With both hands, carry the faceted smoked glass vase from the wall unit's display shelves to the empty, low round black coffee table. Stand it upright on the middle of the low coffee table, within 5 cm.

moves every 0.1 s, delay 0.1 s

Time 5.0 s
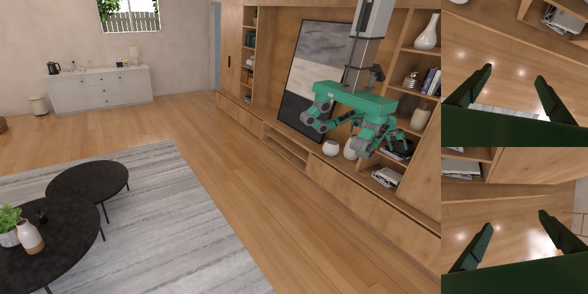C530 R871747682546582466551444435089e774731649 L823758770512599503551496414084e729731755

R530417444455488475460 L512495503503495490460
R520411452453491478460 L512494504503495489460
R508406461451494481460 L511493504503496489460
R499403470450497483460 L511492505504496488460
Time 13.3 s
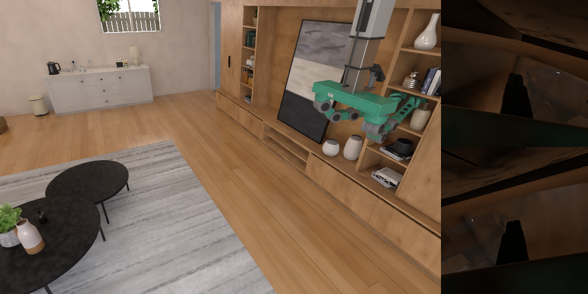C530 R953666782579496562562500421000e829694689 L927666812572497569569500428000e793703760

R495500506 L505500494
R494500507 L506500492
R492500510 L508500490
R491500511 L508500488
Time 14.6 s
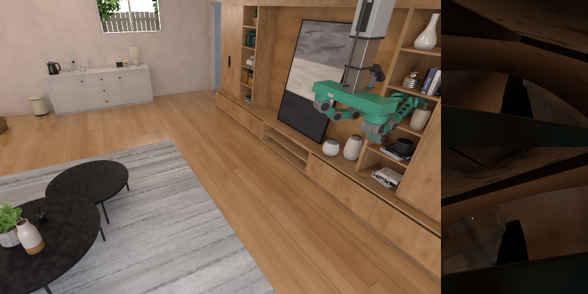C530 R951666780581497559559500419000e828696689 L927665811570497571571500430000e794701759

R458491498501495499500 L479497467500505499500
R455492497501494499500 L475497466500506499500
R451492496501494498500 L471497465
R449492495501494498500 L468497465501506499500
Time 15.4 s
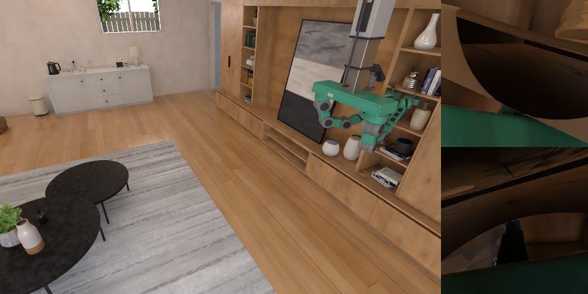C530 R924665766579498562562500421000e810714677 L899664795573498569569500427000e777722753

R448493488501500498500 L467499470501507499500
R450493488501503498500 L471499472500510499500
R452493489501505498500 L476499475500512499500
R456493491501507498500 L481499477501514499500
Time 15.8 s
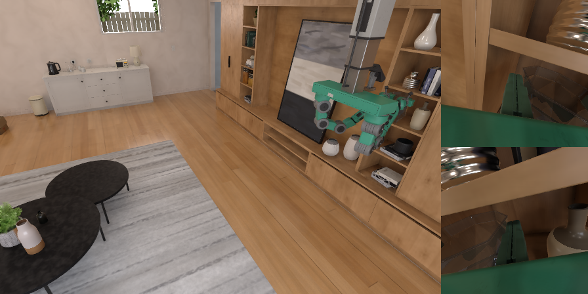C530 R907665757581498558558500419000e797722670 L883664787576498564564500424000e766730751

R460493492501509498500 L487499478501516499500
R463493494501510498500 L492499479500517499500
R466494496501510498500 L496499481500518499500
R467495498501511499500 L497499481501519499500
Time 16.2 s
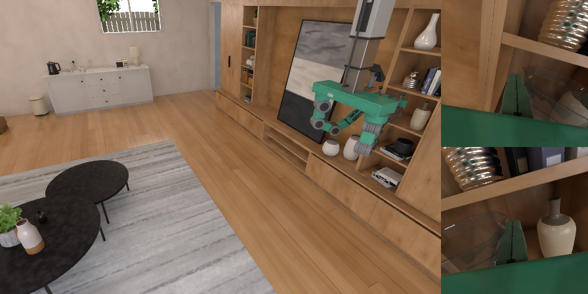C530 R893665750590498544544500410000e789726666 L874664783586498552552500414000e756735752

R468496499500511499500 L498499480501520499500
R469496500500511499500 L498498479501519499500
R470498501500510499500 L498498479500519499500
R471499502500510499500 L498497478500519499500
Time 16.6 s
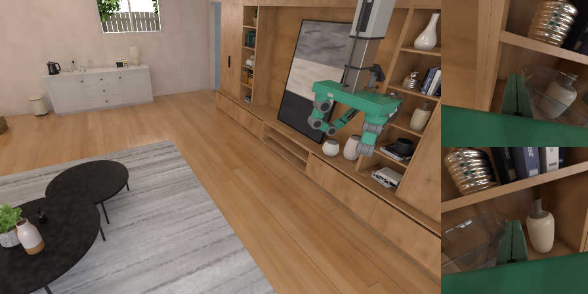C530 R883664744597497524524500403000e785728668 L871664780594498533533500406000e750737756

R471499502500510500500 L497497477500520499500
R471500502500511500500 L496497476501519499500
R472500502500510500500 L496496475501519498500
R472501502501509499500 L495495474501519498500
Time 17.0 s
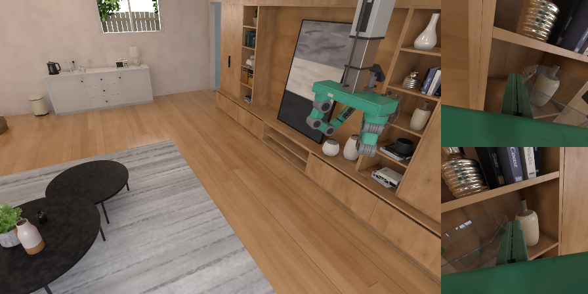C530 R873663739600497504504499400000e782728671 L869665777599498513513499401000e746738758

R473500502501508499500 L493495473500518498500
R474500502500508500500 L491495473500516498500
R476501501500506500500 L490495474501515499500
R478501502501504500500 L489495475501513498500
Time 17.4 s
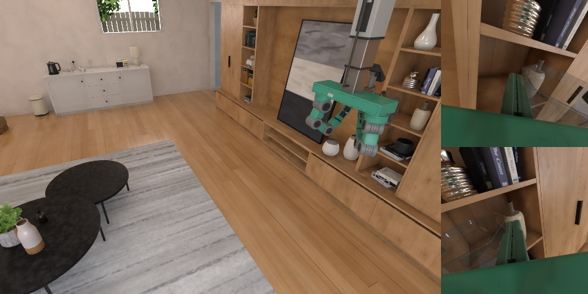C530 R863663734599496485485499401000e780728675 L866665772600498495495499400000e744739760

R480501502501503500500 L489494476501511498500
R484501503501501500500 L489495479501509498500
R488501505500499499500 L490494481501508498500
R492501507500498499500 L492494483
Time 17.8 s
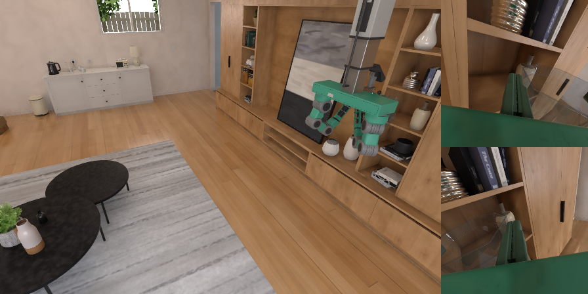C530 R855663730597497475475499403000e779728676 L862665767599498484484499401000e742739760

R495501509 L494495484500505499500
hold
hold
hold
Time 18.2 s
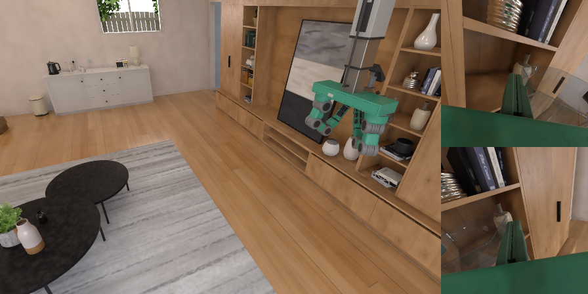C530 R852663728596497473473499404000e778728676 L860665766598498481481499402000e741739760

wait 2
R501502512 L498496487
R501506512e500505502 L498500487e501506499
R501513512e500512502 L498506487e501512499
R501520513e500518502 L498513487e501519499
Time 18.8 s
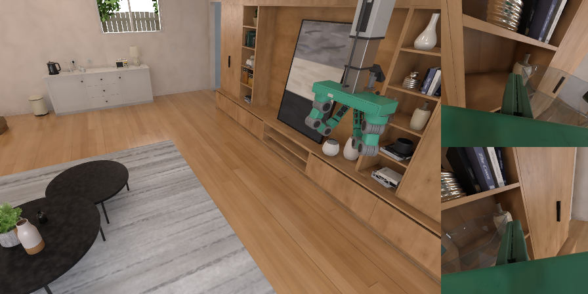C530 R852665728596496473473499404000e778729676 L860666766598498481481499402000e741740760

R501524513e499521500 L498517487e499522498
R501528513e499524499 L498522487e497525498
R501528512e499525499 L498521487e498525498
R501527512e499524500 L498520487e499525498
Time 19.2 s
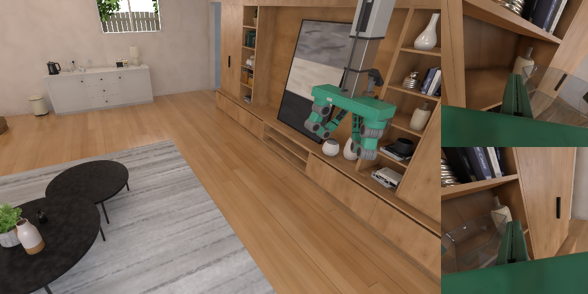C530 R852674728596496473473499404000e778737676 L860676766598498481481499402000e740749760

R502525512e500523501 L498518487e500524499
R502524513e500523502 L498518488e500523499
R502524513e500523502 L497517487e501523499
R501524512e500523502 L497517487e501524499
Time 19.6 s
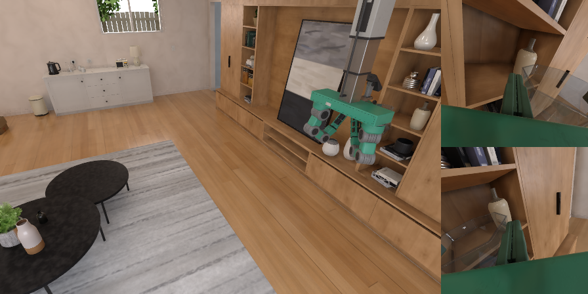C530 R852684728596496473473499404000e778747675 L860686766598498481481499402000e740758760

R501525512e500523501 L498518487e501524499
R501525512e500523501 L498518487e501524499
R502525513e500523501 L498518487e501524499
R502525512e500523501 L498518487e501524499
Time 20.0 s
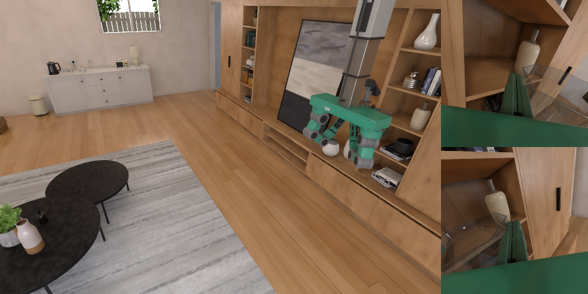C530 R852694728596496473473499404000e778757675 L860695766598498481481499402000e740768760

R502524512e500523501 L498518487e501523499
R501524512e500523501 L498518487e501523499
R501521513e500521503 L498515487e502522499
R501517513e500519505 L498510487e505519500
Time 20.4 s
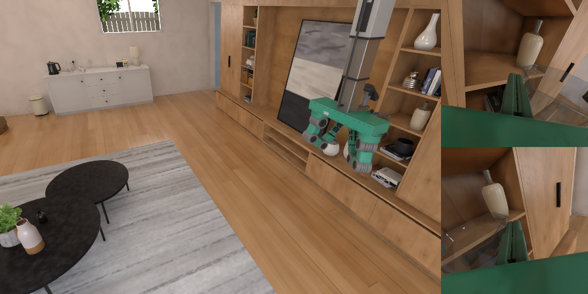C530 R852703728596496473473499404000e778766675 L860705766598498481481499402000e740777760

R501510513 L498503487e505512500
hold
L498494487
R502502512
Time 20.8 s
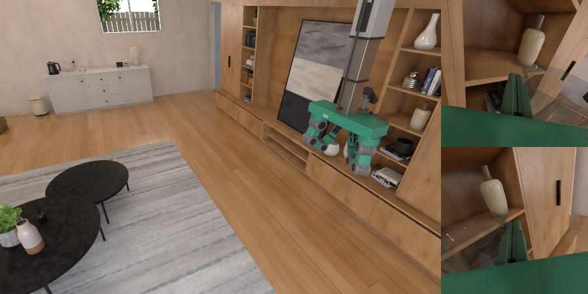C530 R852706728596496473473499404000e778772676 L860708766598498481481499402000e741783760

hold
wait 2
B499501500
B497503501
B494506502
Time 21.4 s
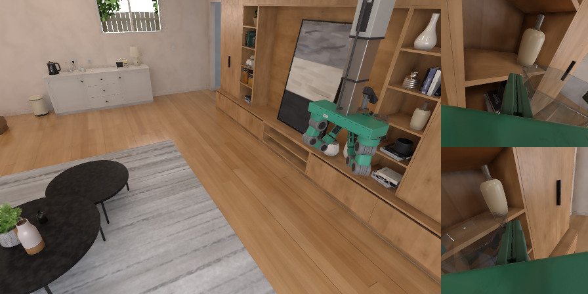C530 R852706728596496473473499404000e778772676 L860708766598498481481499402000e741783760

B491510502
B488513502
B485515503
B482517504
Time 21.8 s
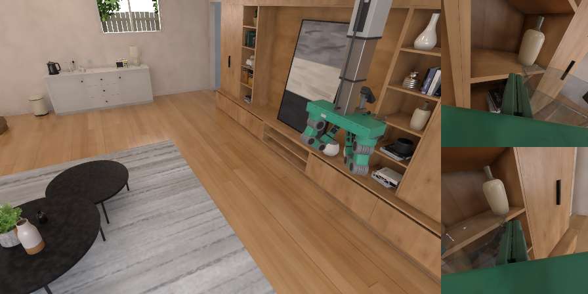C530 R848706730596496474474499404000e773772678 L856708768598498481481499402000e736783762

B479519505
B477522505
B475525506
B472528506
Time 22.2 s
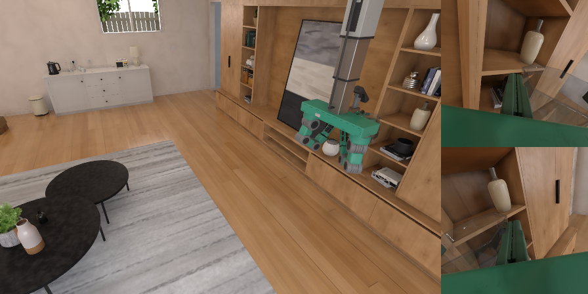C530 R836706735597496475475499403000e762772682 L843708773599498483483499401000e724783765

R501501513 B469530507
B467532507
B465534508
B463536508
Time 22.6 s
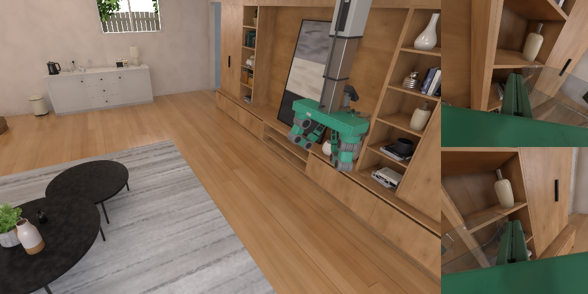C530 R818706743597496477477499403000e746772688 L824708781599498485485499401000e706783771

B460539509
B458541509
B457542510
B455543510
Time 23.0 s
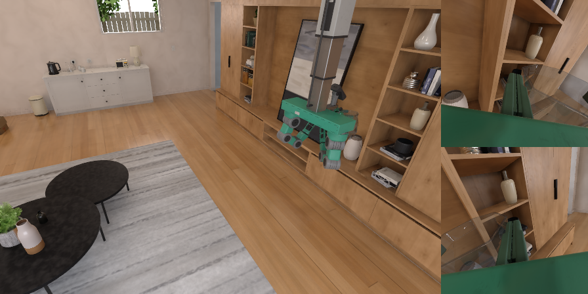C530 R795706752598496479479499402000e724772695 L800708790599498487487499401000e682783777

B453546511
B452547511
B450549511
B449549511
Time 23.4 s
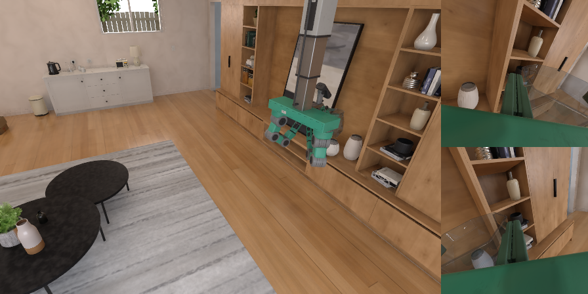C530 R767706762598496482482499402000e698772703 L771708800600498490490499400000e653783783

B447550512
B446551512
B445553512
B446553512
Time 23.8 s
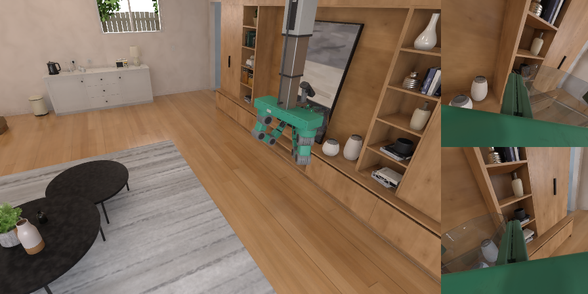C530 R740706770599496485485499401000e669772710 L743708809600498493493499400000e621783789

B445554512
B445554512
B444554513
B444553513
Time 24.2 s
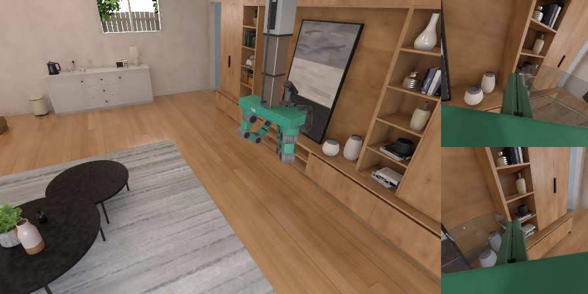C530 R702706781599496489489499401000e637772718 L704708820600498497497499400000e587783794

B443555512
B443555512
B445554512
B445554513
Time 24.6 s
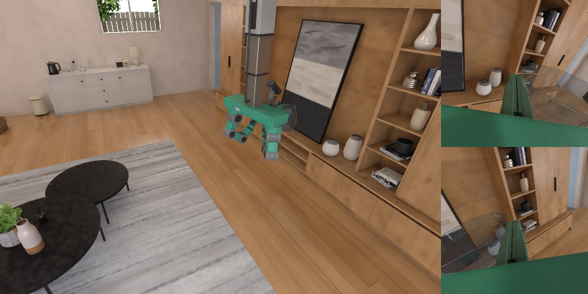C530 R667706789600496493493499400000e605772723 L667708828600498501501499400000e552783798

B445553512
B445552512
B446552512
B448551512
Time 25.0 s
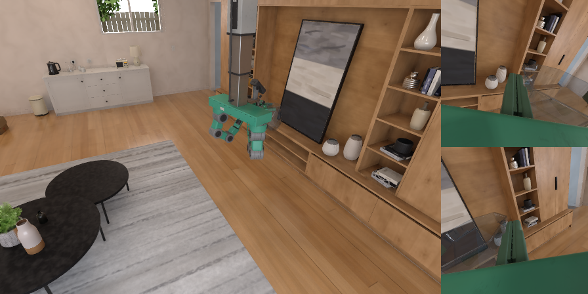C530 R638706796600496496496499400000e573772728 L637708834600498504504499400000e518783801

B450549511
B450548511
B451547511
B453545511
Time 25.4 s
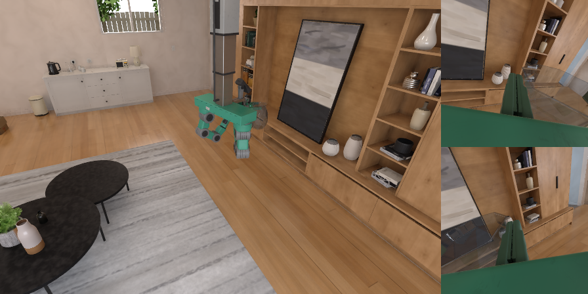C530 R602706802600496500500499400000e544772731 L599708840600498508508499400000e486783802

B455544510
B457542509
B459540509
B461538509
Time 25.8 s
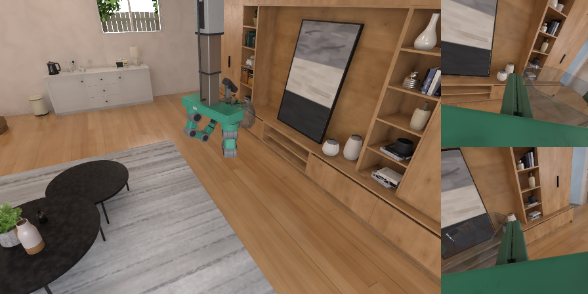C530 R573706806600496503503499400000e517772733 L569708844599498511511499401000e458783803

B462536509
B465534508
B468531507
B470529506
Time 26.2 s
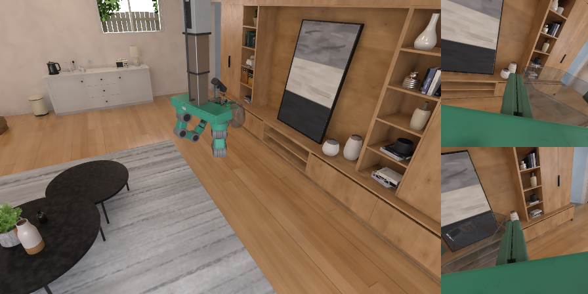C530 R549706808600496506505499400000e496772735 L544708846599498514514499401000e434783802

B472527506
B475525506
B478522505
B481519504
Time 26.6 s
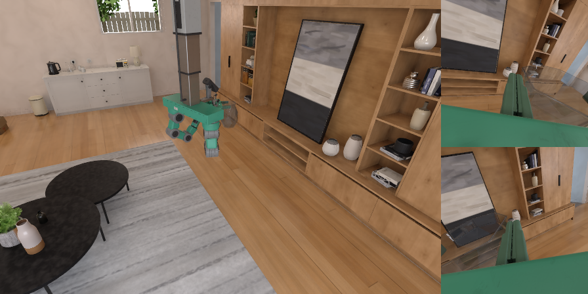C530 R531706809600496507507499400000e479772735 L526708847599498515515499401000e416783802

B484516504
B486514503
B488512503
B491509502
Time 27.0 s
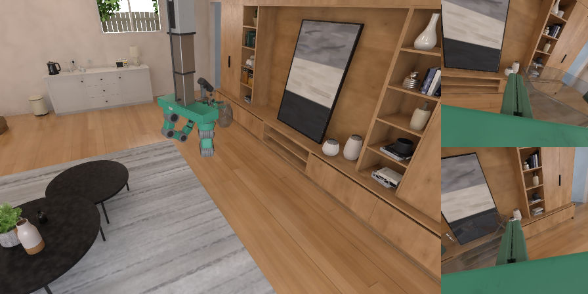C530 R521706810600496508508499400000e469772735 L516708848599498516516499401000e405783801

B494506501
hold
B498501500
B497503501
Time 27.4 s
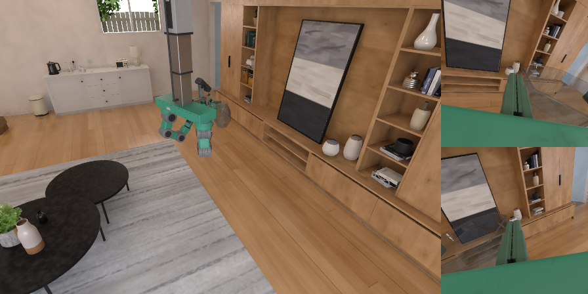C530 R516706810600496509509499400000e465772735 L510708848599498517517499401000e401783801

B494506502
B492508502
B489511502
B486514503
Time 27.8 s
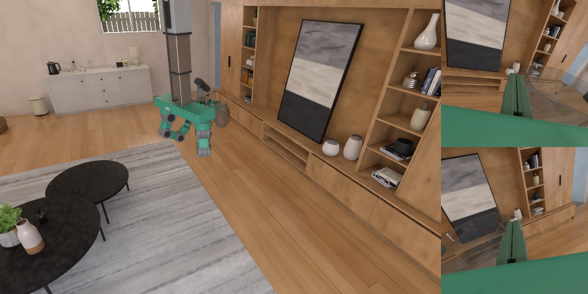C530 R514706811600496509509499400000e462772735 L508708848598498517517499402000e398783801

B483517504
B480519504
B478522504
B475524505
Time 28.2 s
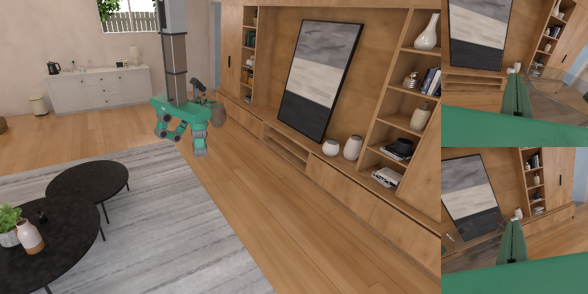C530 R503706811599496510510499401000e453772735 L497708849598498518518499402000e388783800

B473526506
B471529507
B468532507
B465534507
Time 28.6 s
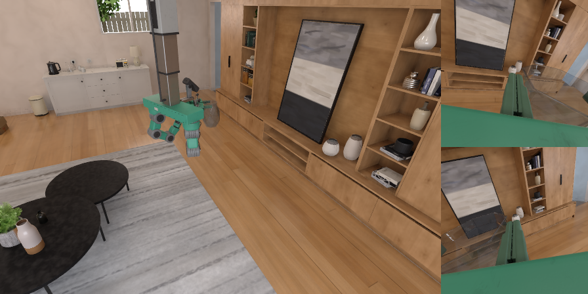C530 R486706812599496512512499401000e437772735 L479708849598498520520499402000e371783799

B463535507
B462537508
B460539509
B458541509
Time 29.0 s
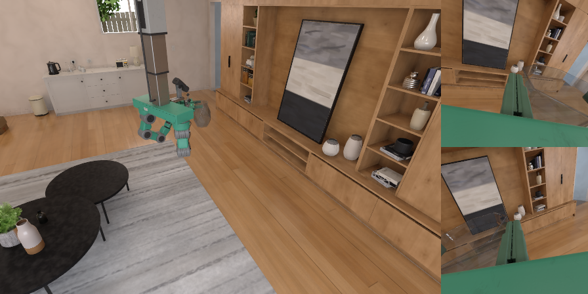C530 R463706812599496514514499401000e416772734 L455708849598498522522499402000e349783796

B456543509
B453546510
B452547510
B451547510
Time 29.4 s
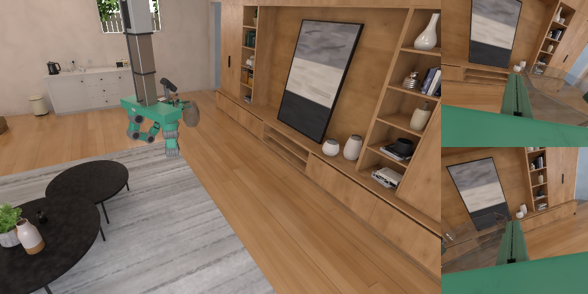C530 R435706812599496517517499401000e390772733 L427708849597498525525499403000e321783793

B450548511
B448550511
B447551511
B447552511
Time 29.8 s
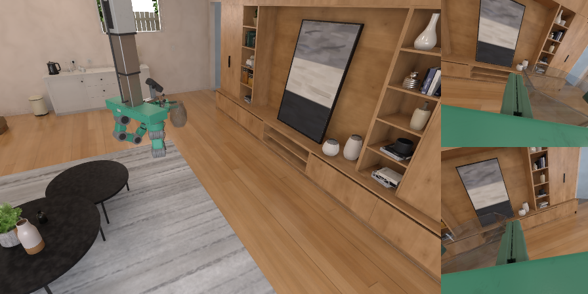C530 R404706810598496520520499402000e361772730 L394708847596498528528499404000e290783788

B445553512
B445554512
B444554512
B445554512
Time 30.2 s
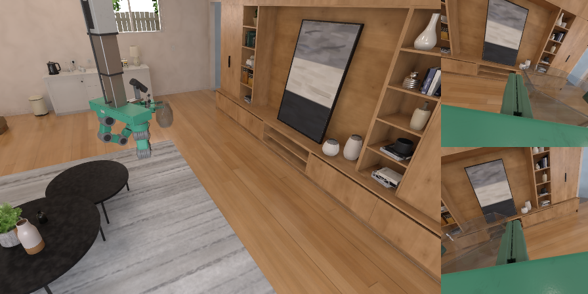C530 R374706808597496523523499403000e330772726 L363708845595498531531499405000e257783782

B444554512
B444554511
B444554511
B444554512
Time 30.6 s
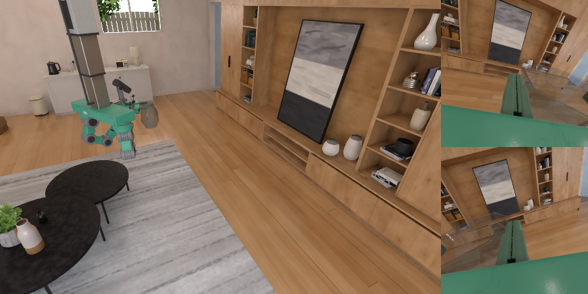C530 R334706804596496527527499404000e297772721 L322708840594498534534499406000e223783774

B445553512
B445553512
B446552511
B447552511
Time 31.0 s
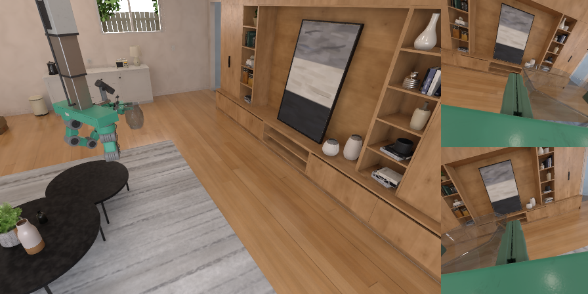C530 R299706799595496530530499405000e266772714 L285708835593498538538499407000e189783765

B447551511
B448550511
B449549511
B451548511
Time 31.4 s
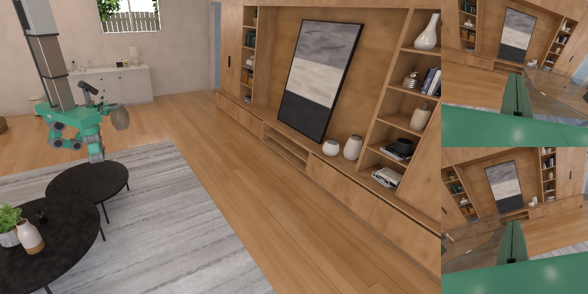C530 R266706793594496533533499406000e236772707 L252708828591498541541499409000e157783755

B453546510
B455544509
B456542509
B458541509
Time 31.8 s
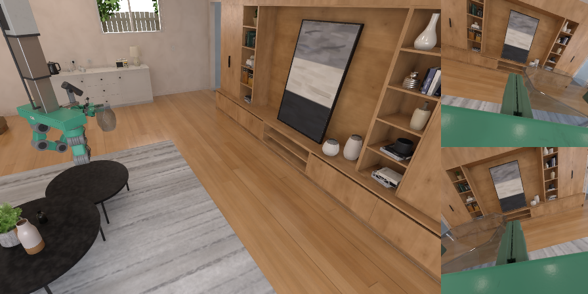C530 R237706787593496536536499407000e209772700 L221708821590498543543499410000e129783746

B460539509
B462538508
B464535508
B466533507
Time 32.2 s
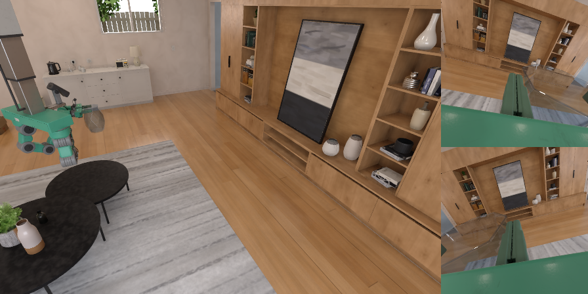C530 R212706781592496538538499408000e186772694 L195708815589498546546499411000e105783737

B468531507
B471529506
B474526506
B476524505
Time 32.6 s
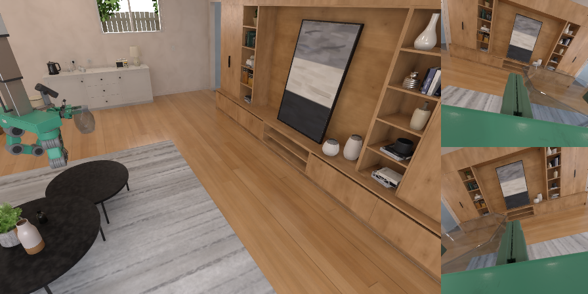C530 R192706775591496540540499408000e168772688 L174708809588498548547499412000e086783730

B478521504
B481518504
B484516504
B486514503
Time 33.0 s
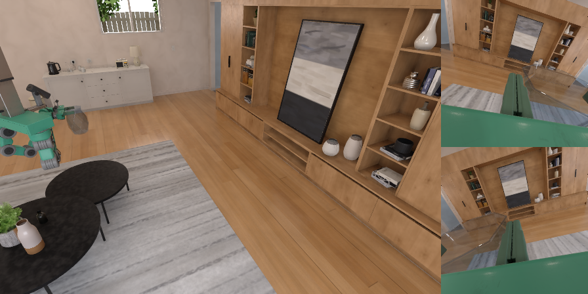C530 R178706771591496541541499409000e155772684 L160708805587498549549499413000e073783724

B489511502
B492508502
B495505501
hold
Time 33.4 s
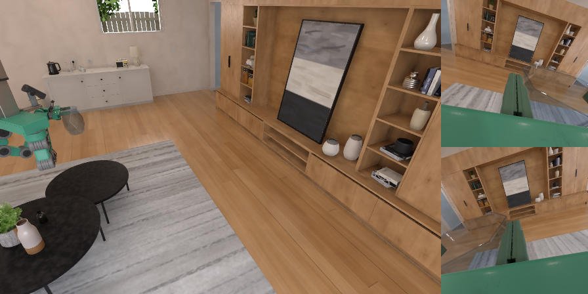C530 R171706769591496542542499409000e149772681 L153708803587498549549499413000e067783721

hold
hold
hold
hold
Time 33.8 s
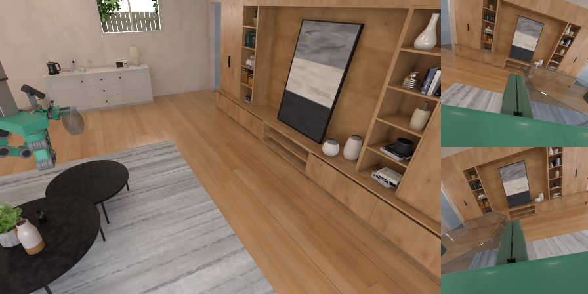C530 R171706769591496542542499409000e148772681 L153708803587498549549499413000e066783721

hold
R493503511500494500500 L505497489502502499500
R494507513500492500500 L504500489502500499500
R493513513500490500500 L501506488502497499500
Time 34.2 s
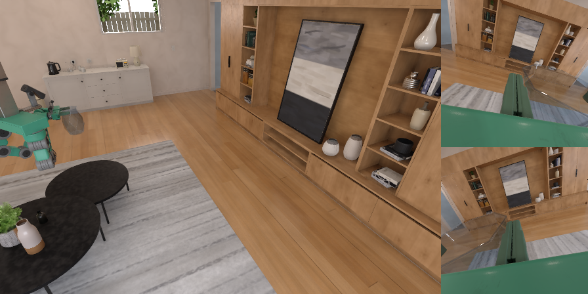C530 R171706769590496543543499410000e149772681 L152708803587498550550499413000e066783721

R493519514501487500500 L499511488502495499500
R492526516501485500500 L497518489501493499500
R492531518500483500500 L496524489501491500500
R492535518500482500500 L495529488501489500500
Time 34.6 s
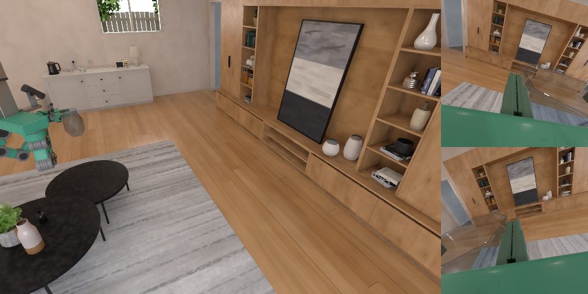C530 R171713771585496552552500414000e152776675 L149714803581497559559499419000e062786714

R491538518500481500500 L495532488501489500500
R490543519500480500500 L496537488501489500500
R489546519500480500500 L496541489501489500500
R487549518500481500500 L496545489501489500500
